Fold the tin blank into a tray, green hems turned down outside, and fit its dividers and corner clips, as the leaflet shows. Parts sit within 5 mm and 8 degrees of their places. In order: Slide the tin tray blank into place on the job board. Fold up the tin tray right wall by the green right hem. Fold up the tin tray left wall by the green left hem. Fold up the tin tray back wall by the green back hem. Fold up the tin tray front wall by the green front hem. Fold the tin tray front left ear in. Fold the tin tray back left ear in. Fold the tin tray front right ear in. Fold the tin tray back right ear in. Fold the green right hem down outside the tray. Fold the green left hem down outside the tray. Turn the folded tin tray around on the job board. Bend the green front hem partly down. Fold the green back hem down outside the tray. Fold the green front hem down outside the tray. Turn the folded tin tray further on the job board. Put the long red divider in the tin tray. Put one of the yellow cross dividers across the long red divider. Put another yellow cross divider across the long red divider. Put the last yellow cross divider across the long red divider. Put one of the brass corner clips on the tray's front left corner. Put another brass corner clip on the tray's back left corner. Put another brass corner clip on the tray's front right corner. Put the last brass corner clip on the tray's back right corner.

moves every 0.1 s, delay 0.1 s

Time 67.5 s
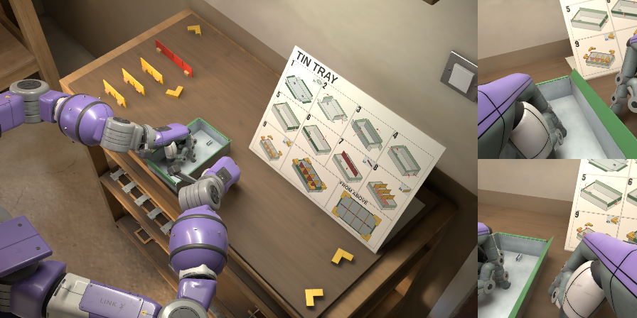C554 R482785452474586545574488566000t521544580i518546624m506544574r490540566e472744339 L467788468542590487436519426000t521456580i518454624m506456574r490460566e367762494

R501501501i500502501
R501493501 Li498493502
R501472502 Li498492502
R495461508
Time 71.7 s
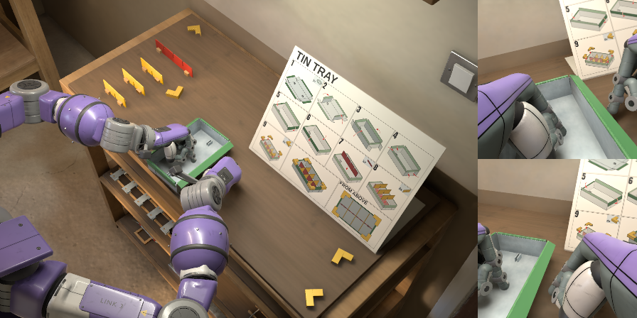C554 R482785453474586545574488566000t521544580i517547624m506544574r490540566e472745340 L467788467542590487436519426000t521456580i517453624m506456574r490460566e367762494

R501492502497497496500 L500503502500502505500
R501483503495495492500e504485506 L499484502501504505500
R500479503494494490500e504484507 L498466505502505503500i497488502
R497479501495494491500 L492458508503506502500i500503499
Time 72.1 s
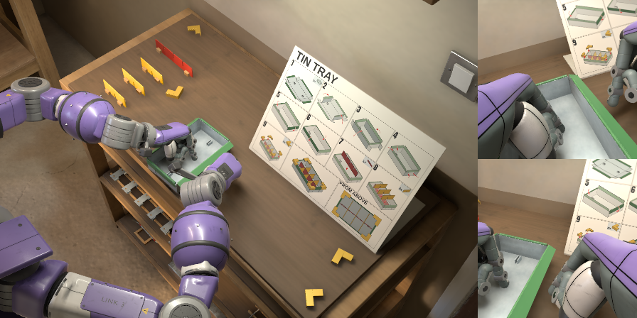C554 R483782453478589541571486569000t521544580i517547624m506544574r490540566e473742341 L467786468537592487433517428000t521456580i516445626m506456574r490460566e368760495

R496487502496496494500 L482473517503507502500i501507498
R497496504497498496500 L473491527502506502500i501507498e466488519
R495498506498498496500 L471499530502506501500e461491517
R494497505498497496500 L473502527502505501500
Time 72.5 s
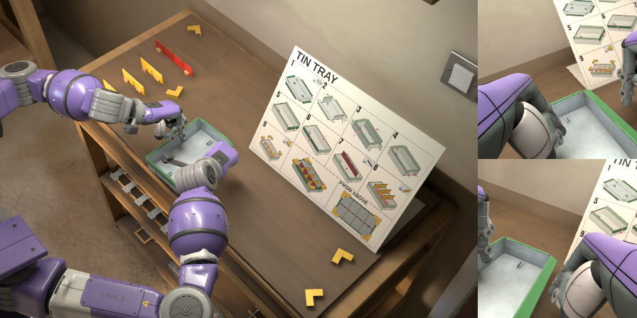C554 R482776454485593534565484574000t521544580i517547624m506544574r490540566e474739343 L460774475534593487426518435000t521456580i517453624m506456574r490460566e360751501

R496507504498498497500 L484511515501503501500
R497520503 L497521503
R497521503 L504521497
R496515504i500501500 L505515496
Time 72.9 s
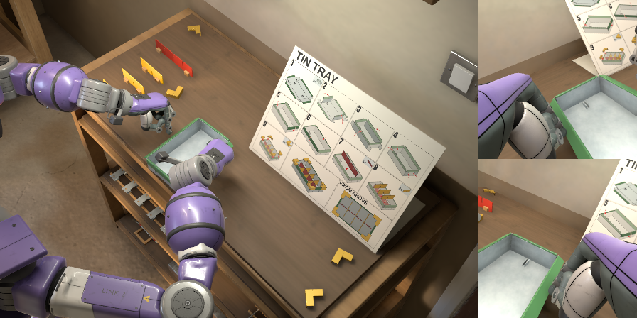C554 R480779456488594531562483576000t521544580i517547624m506544574r490540566e475740346 L452779482532594487423518439000t521456580i517454624m506456574r490460566e350752504

R494519505 L505517493i500498501
R492523506 L507520492
R490524508i500501501 L508523490i499495502
R490523508i500502501 L509524488i499496501
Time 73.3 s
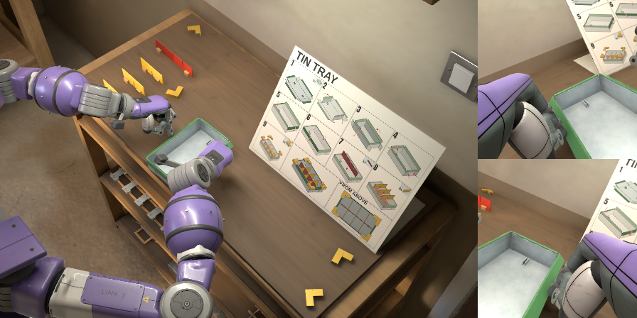C554 R480780456490594533563480575000t521544580i518545623m506544574r490540566e474742347 L453780482534593489424521438000t521456580i518456623m506456574r490460566e350754503

R490516510i499504501 L510521487
R488504511i499506502 L511506487i499496501
R486503510i499505502 L511504485i499492503
R486503511i499505502 L511504486i499491503
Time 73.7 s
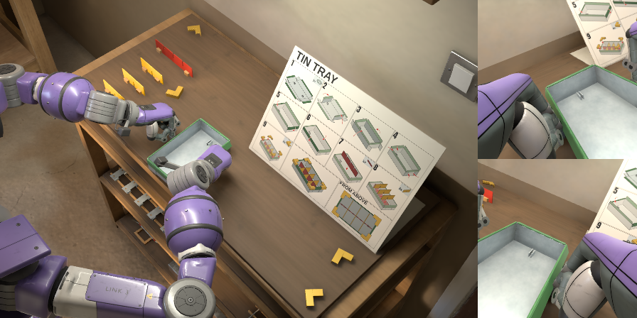C554 R479786458489595531563483575000t521544580i518545624m506544574r490540566e474744349 L455786481532594489424518438000t521457581i518456623m506456574r490460566e352757502

R494502504i499506502 L503502493e502498500
R501498496 L495500500i499493502e493495504
R503493495 L495495503i499493502
R502489499 L498490502
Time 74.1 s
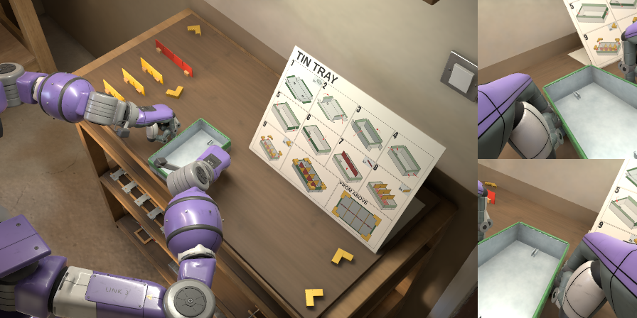C554 R478786457488594531562483576000t521544580i517551625m506544574r490540566e474744348 L454786480532594487423518439000t521456580i517451625m506456574r490460566e351756503

R494493506i500498499 L506492495i500499500
R488498512i501497499 L513498488i500502500
R488500511i500498500 L512500488
R486500511i500498500 L510500486
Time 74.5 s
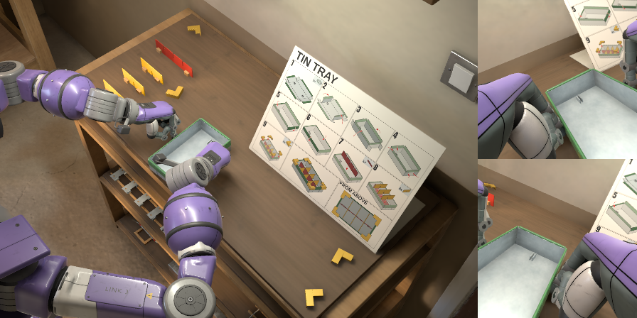C554 R479783458489595530563483576000t521544580i517550625m506544574r490540566e475743349 L455783481531594489424518438000t521456580i517454624m506456574r490460566e353755503

Li500499500
Ri500498499
Ri501497499
Ri500499500 Li500498501
R487499508
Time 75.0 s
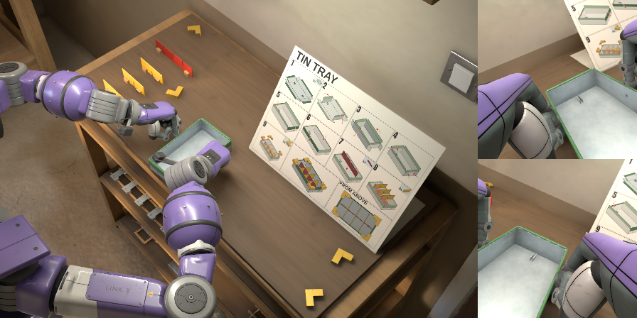C554 R479784458490595530564483575000t521544580i517549625m506544574r490540566e475743350 L456783480531594490424518437000t521456580i517454624m506456574r490460566e354755502

R492499505i501497499 L504499491
R497499502 L502499494i500499500
R498499502i500499500 L502499496
hold
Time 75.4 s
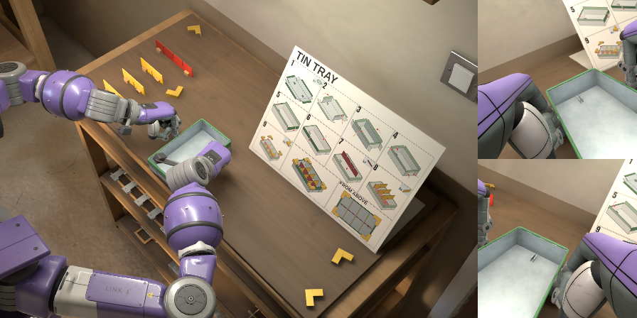C554 R479783458489595530563483576000t521544580i518545624m506544574r490540566e475743349 L456783480532594488423518438000t521456580i517453624m506456574r490460566e354755502

Li500497501
Ri500502501 Li500498501
B501501500
B509504500
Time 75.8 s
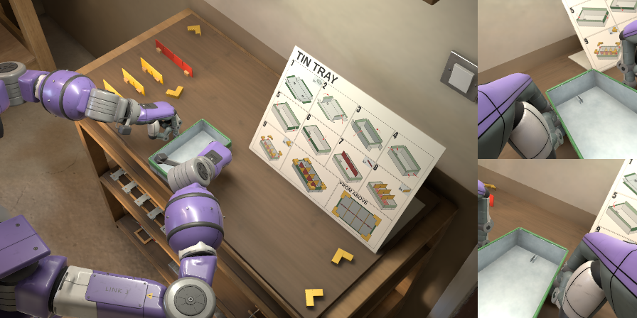C554 R479783458488594531563483576000t521544580i517547624m506544574r490540566e475743349 L456783480532594488423518439000t521456580i517452624m506456574r490460566e353755502

B522510501
B535517502
Ri500502500 Li500501500 B544521503
B545522503
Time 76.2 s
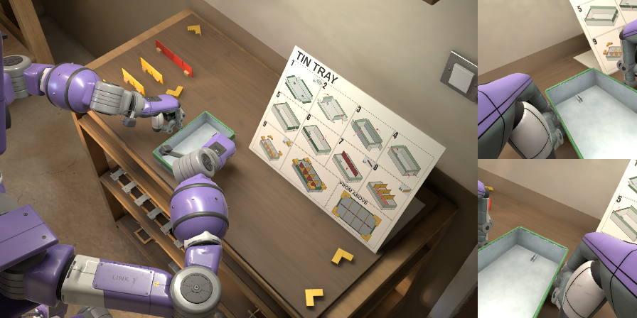C554 R482783466488594531562483576000t521544580i517547624m506544574r490540566e478743358 L459783488532594488423518438000t521456580i517452624m506456574r490460566e357755511

Li500502499 B539519502
Li500499500 B529514501
Li500499500 B513506501
Li500499500
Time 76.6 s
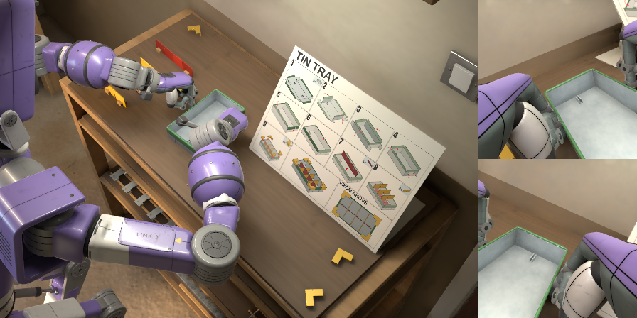C554 R489784486488595530562483577000t521544580i518546624m506544574r490540566e486743376 L466783508532594488424518438000t521456580i518456623m506456574r490460566e363755529

Li500500501
Ri499504501
hold
Ri499505502 Li500501499
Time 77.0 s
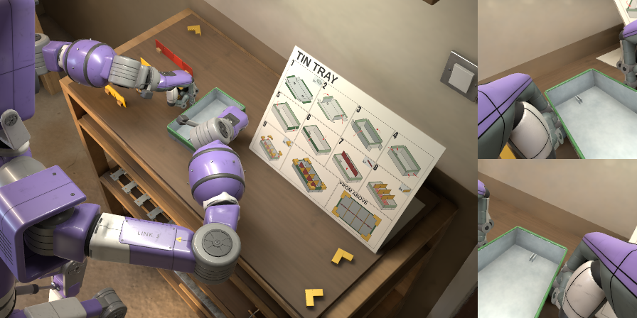C554 R489783486488594531562483577000t521544580i518546624m506544574r490540566e486743377 L466783508532594488424518438000t521456580i518456623m506456574r490460566e363755529

hold
Ri499505502
hold
Li500500501
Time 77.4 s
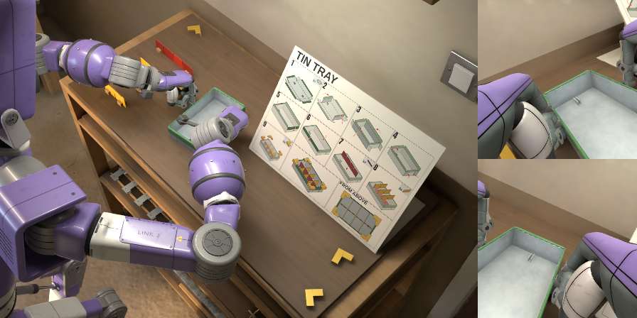C554 R489783486488594531562483577000t521544580i517550625m506544574r490540566e486743377 L466783508532594488424518438000t521456580i518458622m506456574r490460566e363755529

R497499503i500502500 Li500501500
R497499510501502500500i500497499 L505499507500504500500
R498499518501506500500 L508499519500507499500
R502500512501505501500 L503499521499506499500i500498501
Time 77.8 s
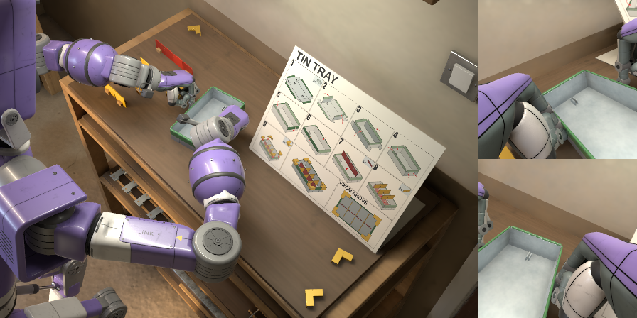C554 R489783487489594531563483576000t521544580i516553626m506544574r490540566e486743378 L466783509531594488422518440000t521456580i519461621m506456574r490460566e363754530

R507498499i501497499 L496498515i500497501
R508484491i500497499 L493484509
R506467493 L494467506i499497502
R502473498i500498500 L497472504i499497502
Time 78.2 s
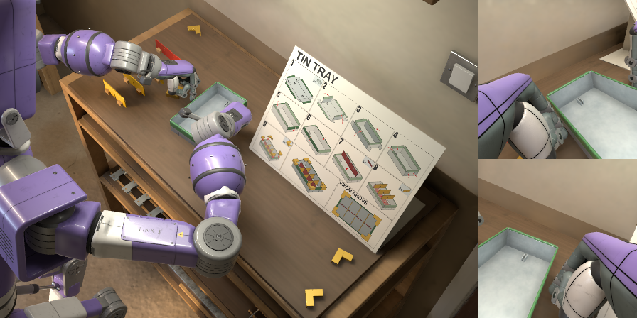C554 R492780489489594532567482573000t521544580i517549625m506544574r490540566e486743380 L466780516531594485419518444000t521456580i519458622m506456574r490460566e359752531

R501490499 L499490501
R501499500i500499500 Li499497501
Ri500501500
hold
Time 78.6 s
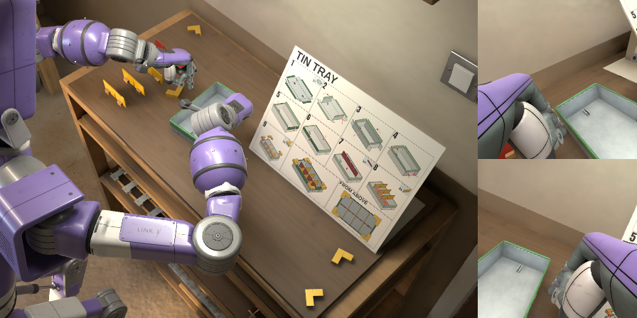C554 R492773488489594532566483573000t521544580i517546624m506544574r490540566e487740379 L465773517531594485419518444000t521456580i518454624m506456574r490460566e359749532

hold
R499500499
R498499498
hold
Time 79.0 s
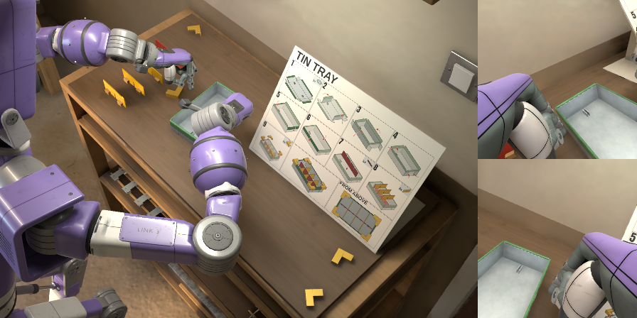C554 R492773488489594532566483573000t521544580i517548624m506544574r490540566e487740379 L465773517531594485419518444000t521456580i517454624m506456574r490460566e359749532

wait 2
Lt500500501i499496501
Lt499501515i499489503m500500510
Lt497516537i501463505m499493530
Lt494543541i504449501m499465546
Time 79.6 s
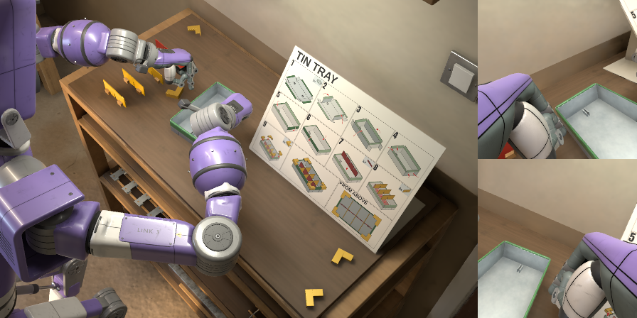C554 R492773488489594532566483573000t521544580i517548624m506544574r490540566e487740379 L465773517531594485419518444000t521456584i517451625m506457577r490460566e359749532

Lt495553525i504459498m500446538
Li505479497m501453519
Lt500517499i504488497m501474503
Lt500506499i503490497m501486499
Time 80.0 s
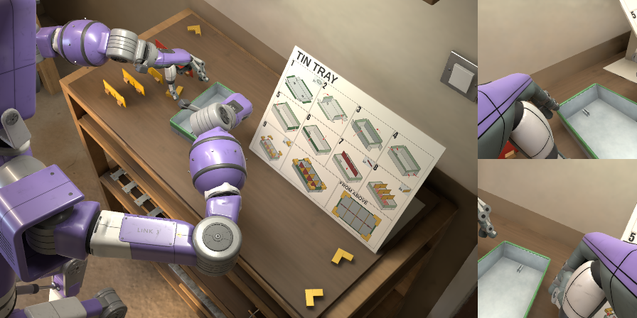C554 R492773488489594532566483573000t521544580i517548624m506544574r490540566e487740379 L465773517531594485419518444085t515506624i521404627m505408626r490460566e359749532

hold
hold
R504494482496505499500 L493500518502498503500t500495501i500502500m500507500e495491503
R507488464492510499500 L486500535504495507500t500489501i500508500m500513500
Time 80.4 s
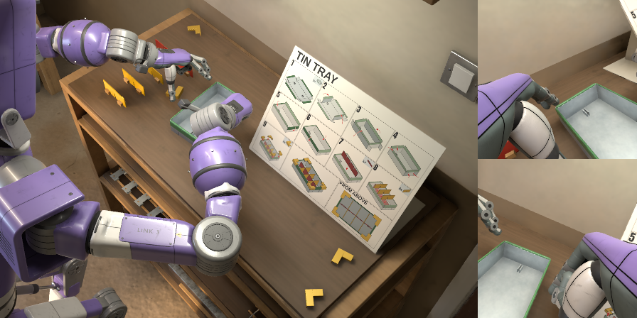C554 R492773488489594532566483573000t521544580i517548624m506544574r490540566e487740379 L465773517531594485419518444096t515512623i524398625m506394625r490460566e359749532

R507485458491511499500 L483499541504494508500t500485501i500508499m500513500
R508486457490511499500 L484500541504495508500t500488500i500506498m500512500
R509486457490511499500 L484500542504495507500t500489500i500507499m500512500
R509487458491511500500 L484500541504495507500t500488500i500512500m500512500
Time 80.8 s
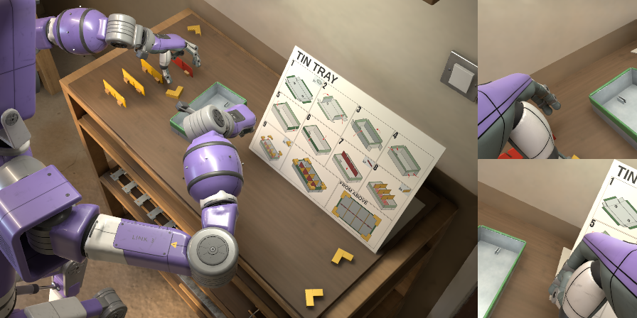C554 R495767470495598521577490563000t521544580i517548624m506544574r490540566e486734369 L458773534522597493422513439073t515497625i523408625m506409625r490460566e355744534

R509486457490511500500 L484500541505494508500t500488500i500513500m500512500e496489502
R509486456490511499500 L484501541505494508500t500489500i500512500m500512500
R509486457490511499500 L485505539504495507500t500491500i500512500m500512500
R508487460491510499500 L486509535504495507500t500491500i500511500m500512500
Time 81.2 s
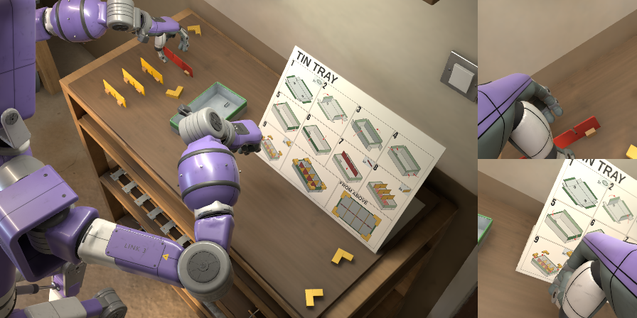C554 R499762451499600509586497550000t521544580i517548624m506544574r490540566e483730360 L451773552511599501426508433044t515483625i523422625m506425625r490460566e353740535

R505492476494506500500 L492507521t500490500i500511500m500505500
R502498492 L498502506t500497500i500505500m500504500
Lt500496500i500504500
L500500500t500497499i500501500
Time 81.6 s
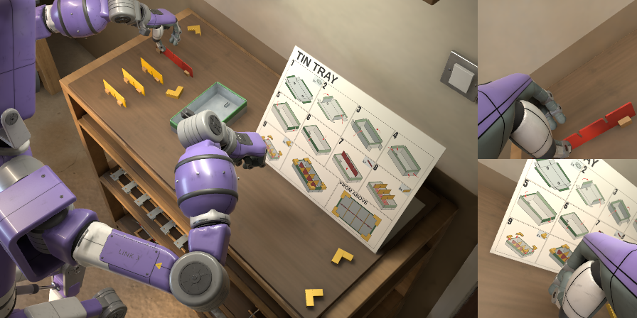C554 R502758440500600500591500542000t521544580i517548624m506544574r490540566e481728355 L447776562505600504429506430023t515473625i523435625m506435625r490460566e352740535

L500502500t500498500
L501511499t500495499i500502499m500503499
L502520499t501491498i500505499m500505498r500500497
L502524499t500497500i500504500m500504500r501500500
